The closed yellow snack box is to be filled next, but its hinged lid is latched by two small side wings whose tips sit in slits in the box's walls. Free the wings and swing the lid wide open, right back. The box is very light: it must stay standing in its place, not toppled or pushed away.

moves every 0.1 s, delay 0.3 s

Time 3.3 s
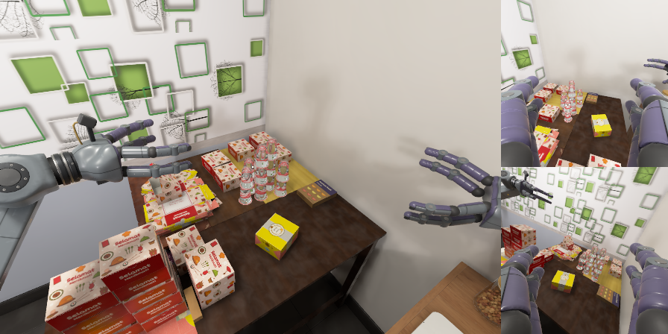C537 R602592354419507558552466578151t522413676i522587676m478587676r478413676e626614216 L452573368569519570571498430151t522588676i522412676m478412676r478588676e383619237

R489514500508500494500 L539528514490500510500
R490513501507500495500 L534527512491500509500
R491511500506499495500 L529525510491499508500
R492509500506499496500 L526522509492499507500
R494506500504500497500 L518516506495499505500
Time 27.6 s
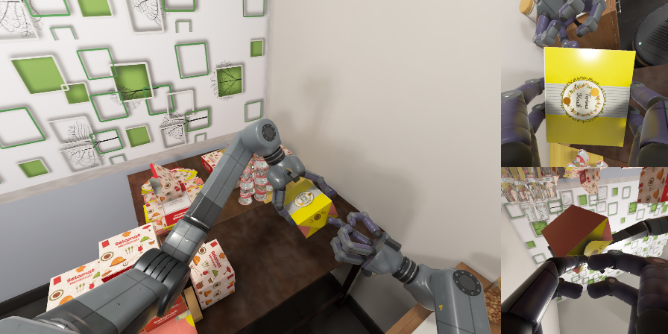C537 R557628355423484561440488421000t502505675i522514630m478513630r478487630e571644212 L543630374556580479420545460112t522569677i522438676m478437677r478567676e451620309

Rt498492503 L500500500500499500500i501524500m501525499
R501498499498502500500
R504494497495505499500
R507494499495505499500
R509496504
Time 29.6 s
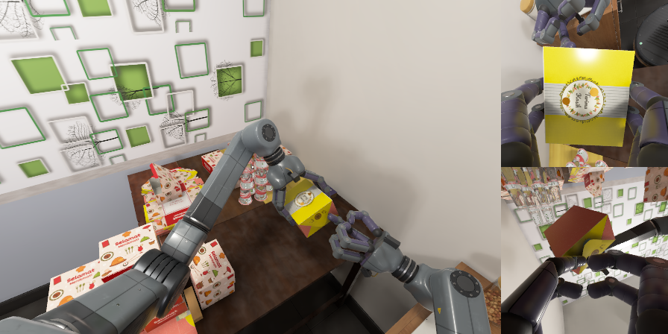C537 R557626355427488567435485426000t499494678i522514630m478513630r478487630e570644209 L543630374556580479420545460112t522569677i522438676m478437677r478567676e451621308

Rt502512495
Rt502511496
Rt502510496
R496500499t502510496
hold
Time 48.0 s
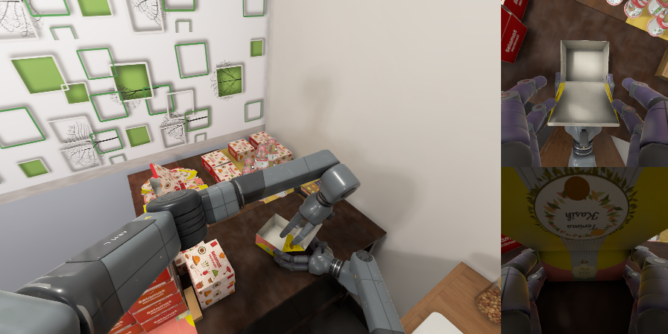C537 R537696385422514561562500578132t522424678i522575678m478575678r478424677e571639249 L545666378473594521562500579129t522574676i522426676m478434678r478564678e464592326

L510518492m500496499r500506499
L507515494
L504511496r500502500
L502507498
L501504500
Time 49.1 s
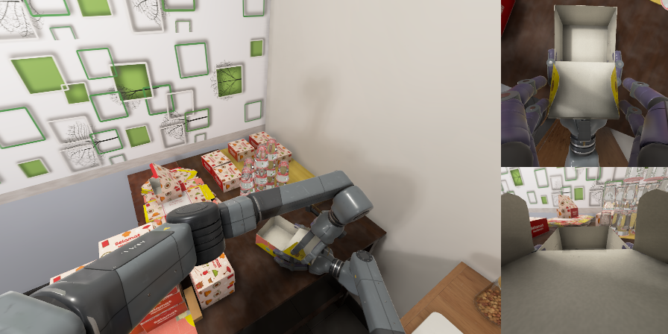C537 R537696385422514561562500578132t522424678i522575678m478575678r478424677e571639249 L552677373473594521562500579130t522575676i522425676m478425676r478575676e472596322

Lm500498500
Lt500501500
Lm500501500
L498491501
L496476503
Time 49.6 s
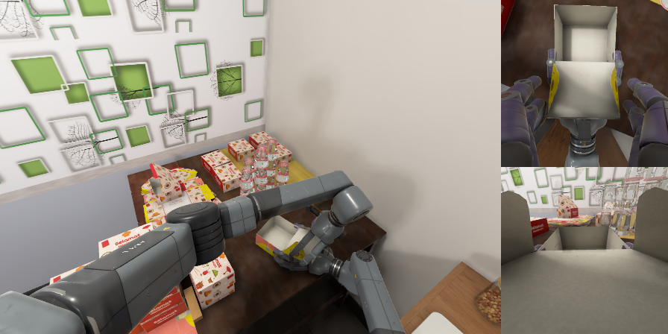C537 R537696385422514561562500578132t522424678i522575678m478575678r478424677e571639249 L552677373473594521562500579148t522584676i522417676m478416676r478584676e472596322

L494465505
L493463505e491481512
L494472504
L497487502
hold
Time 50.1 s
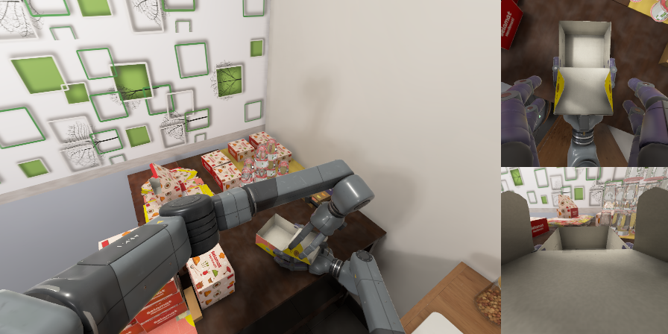C537 R537696385422514561562500578132t522424678i522575678m478575678r478424677e571639249 L550662376474594522562499578148t522584676i522417676m478416676r478584676e468591326

L500500500
hold
Lt500493503i500503502m500504502r500496502
Lt500462511i500520508m500520508r500479508
Lt500426509i500543512m500542512r500456512
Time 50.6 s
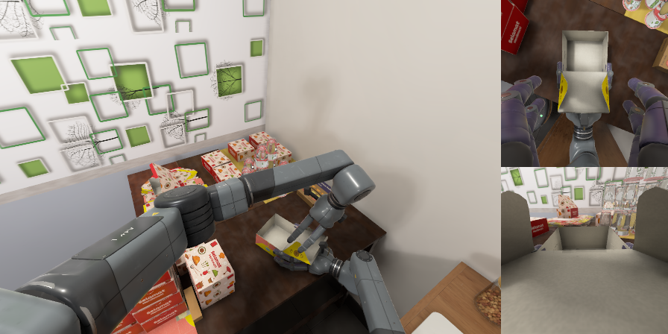C537 R537696385422514561562500578132t522424678i522575678m478575678r478424677e571639249 L549660376473594521562500579148t522584676i522417676m478416676r478584676e466589327

Lt500402492i500563508m500562509r500439508
Lt500405469i500551503m500554503r500447503
Lt500440471i500529500m500533499
Lt500471481m500513499r500487499
Lt499487491i500511499m500505499r500495498
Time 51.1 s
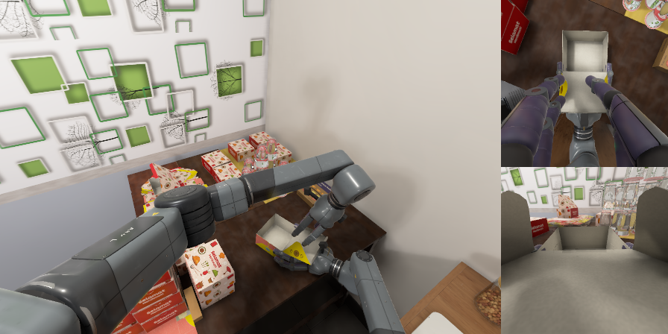C537 R537696385422514561562500578132t522424678i522575678m478575678r478424677e571639249 L549660376473594521562500579000t522481677i522469688m478473688r478527688e467589327

Lt495496495i500530489m500515489r500489490
Lt486512501i500531470m500508471r500494471
Lt482526504i500523449m500498452r500502452
Lt484526504i500518450m500495456r500504457
Lt494513500i500509466m500494473r500504470
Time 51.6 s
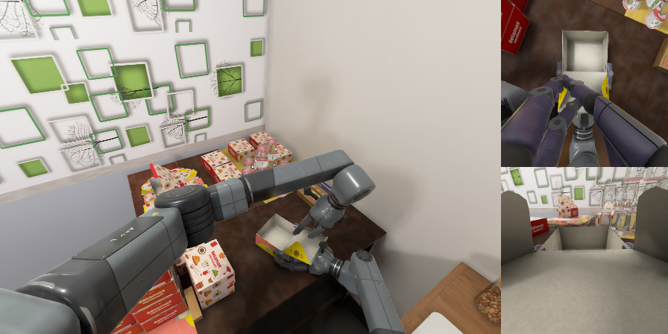C537 R537696385422514561562500578132t522424678i522575678m478575678r478424677e571639249 L549660376473594521562500579000t513479672i522471677m478493670r478508670e467589327

Lt496506499i500496492m500495488r500504489
Li500498496m500497494r500503496
Lt499502500r500502498
L500505500t500499500i500500497
L500514500
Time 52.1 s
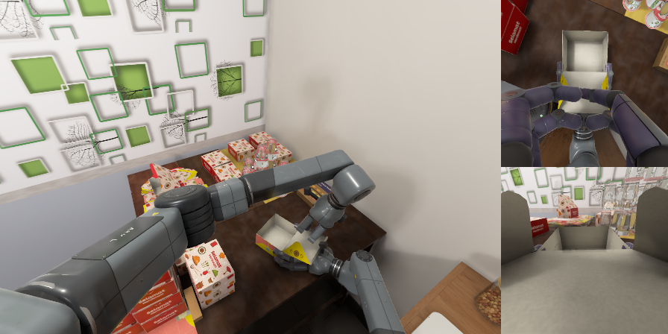C537 R537696385422514561562500578132t522424678i522575678m478575678r478424677e571639249 L549660376473594521562500579000t500501675i522485634m478487631r478512631e467589327

L500520500i500501499
L501522500
L501517499t500500501i500501499
hold
hold
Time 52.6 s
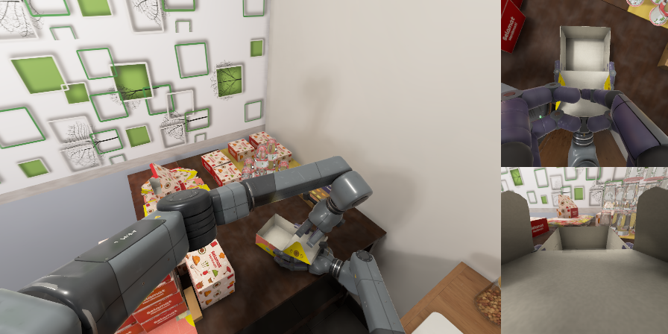C537 R537696385422514561562500578132t522424678i522575678m478575678r478424677e571639249 L549668376473594521562500579000t500500675i522486631m478486630r478513630e468591325

L499500500
hold
hold
Li500500501m500500501r500500501
Lt503512504i500496513m500496513r500504513
Lt509539508i500477536m500477536r500524536
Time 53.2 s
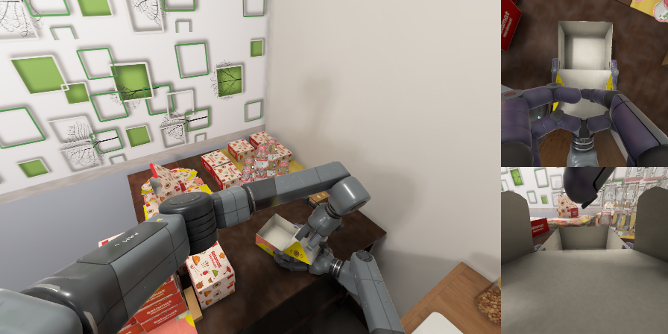C537 R537696385422514561562500578132t522424678i522575678m478575678r478424677e571639249 L549670376473594521562500579000t500500676i522486630m478486630r478513630e468592325

Lt515565505i500446544m500446544r500554544
Lt515565497i500433529m500433529r500567529
Lt510543494m500451510
Lt507525493r500525499
Li500493499m500488498r500512498
Lm500493498r500506499
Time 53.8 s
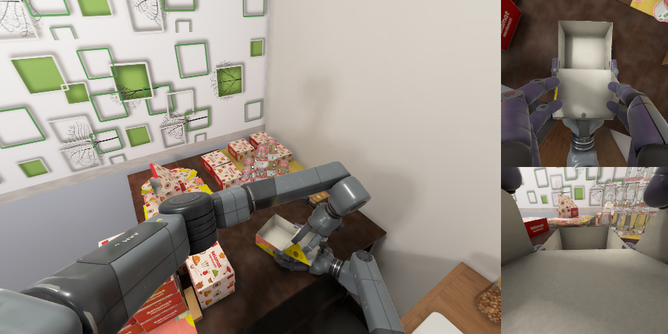C537 R537696385422514562562500578132t522423678i522575678m478575678r478424677e571639249 L549670376473594521562500579138t518576680i522420677m478421677r478579677e468592325

Rt500510502i500485502m500487502r500517503 L500498500m500498499r500500499
Rt500503501i500495501m500496501r500506501 L500492500m500502501r500497501
Rt500499500i500501500m500501500r500499500 L500485500m500503501
Rt500498500i500502500m500502500r500498500 L499477499
Rt500497500i500502501m500502501r500497501 L498470498m500501500
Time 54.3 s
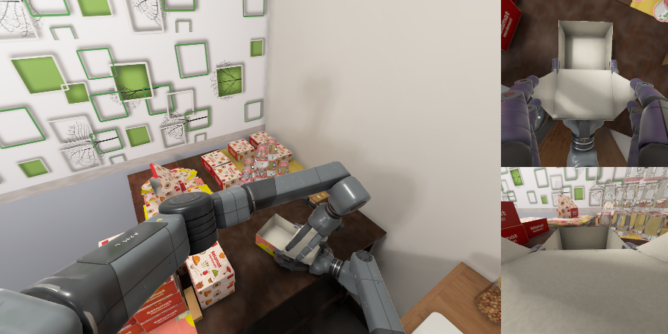C537 R537696385422514561562500578133t522423678i522576678m478575677r478424677e571639249 L549669376473594521562500579151t522588676i522412676m478411676r478589676e468592325

Rt500496500i500503501m500503501r500496501 L496468498
Rt500493500i500506500m500507500r500493500 L494469498
Rt500494499i500506499m500507499r500494499 L492470497
R501500499i500505498 L490471496500500501500
R507500494t500499499i500503498m500503499r500498499 L490471495e489485507
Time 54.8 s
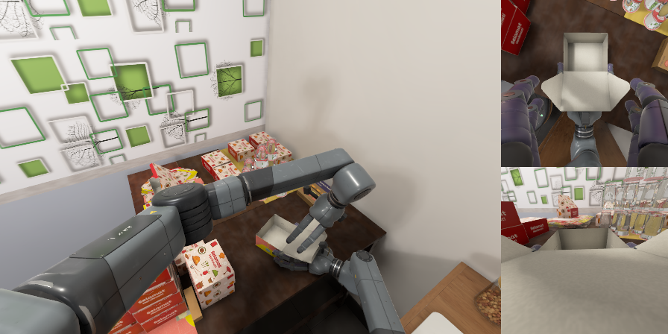C537 R537696385422514561562500578146t522416678i522582678m478582678r478417677e571639249 L548653375474594521562499578151t522588676i522412676m478413676r478588676e464586328

R514499488499500499500t500499499 L489471495e489481508
R521498483498498497500i500502499 L489474495e488481507
R526496479496497495500 L490479495e489481506
R529496477495496493500 L492484496e492483505
R530495476494495492500 L494488497e493489503
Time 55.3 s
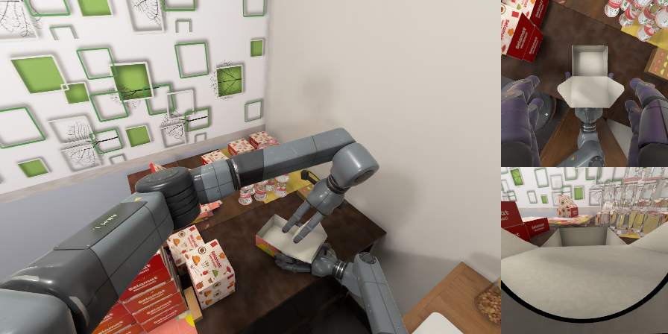C537 R541696382422516561562500579151t522413676i522586676m478587676r478413676e574640244 L542639372473594522562499578151t522588676i522412676m478413676r478588676e456578332

R531493476493494490500 L497494498e496495501
R530491477492495489500 L499498499e500496501
R529487478493497490500 Le501500500
R527481478494499490500
R523471481495500492500
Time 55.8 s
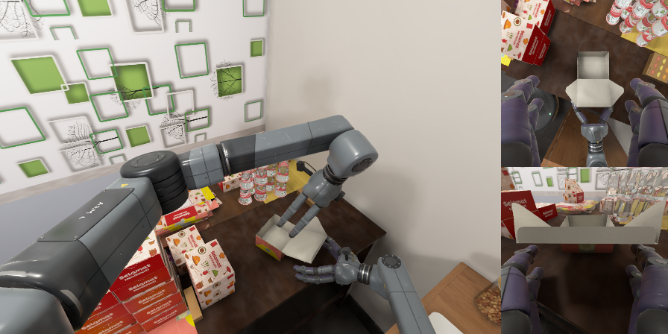C537 R558694369422535552555500584151t522413676i522587676m478587676r478413676e588639232 L539633371473594522562500578151t522588676i522412676m478413676r478588676e453573334

R517464484495501494500
R513460489497502496500
R508462493499502498500
R504471496
R503480499500500500500
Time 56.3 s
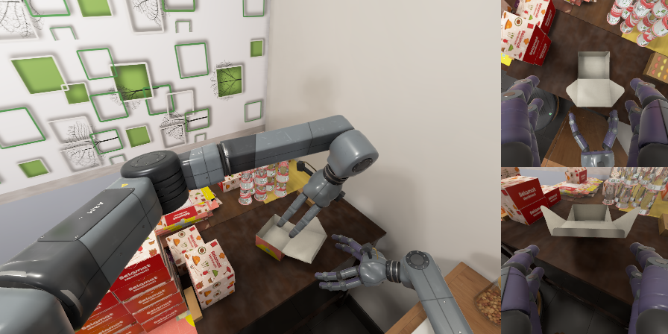C537 R571677358429552548556500583151t522413676i522587676m478587676r478413676e599635220 L539633371473594521562500578151t522588676i522412676m478413676r478588676e453573334

R501490500
hold
hold
hold
hold
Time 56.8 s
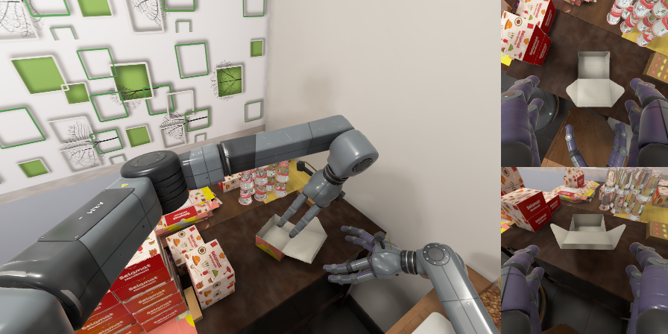C537 R573668357430553548556500583151t522413676i522587676m478587676r478413676e601634218 L539633371473594521562500578151t522588676i522412676m478413676r478588676e453573334

hold
hold
hold
hold
hold
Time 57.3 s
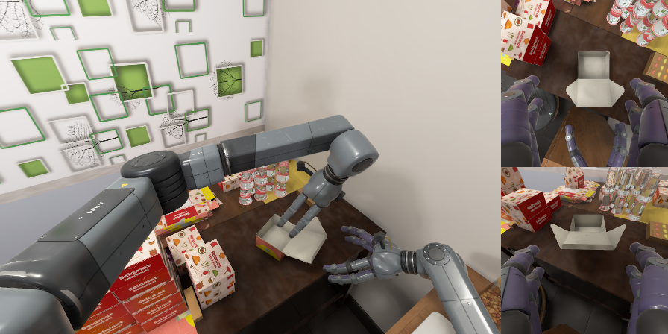C537 R573668357430553548556500583151t522413676i522587676m478587676r478413676e601634218 L539633371473594521562500578151t522588676i522412676m478413676r478588676e453573334

hold
hold
hold
hold
hold
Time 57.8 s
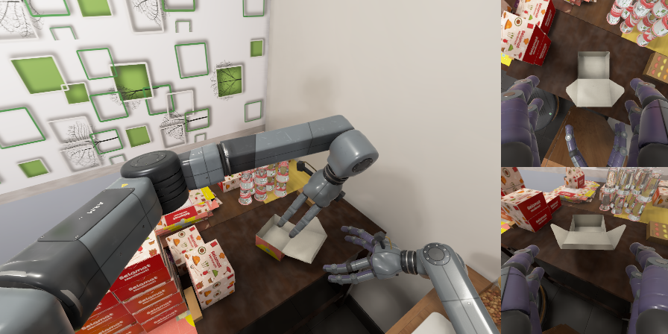C537 R573668357430553548556500583151t522413676i522587676m478587676r478413676e601634218 L539633371473594521562500578151t522588676i522412676m478413676r478588676e453573334

done
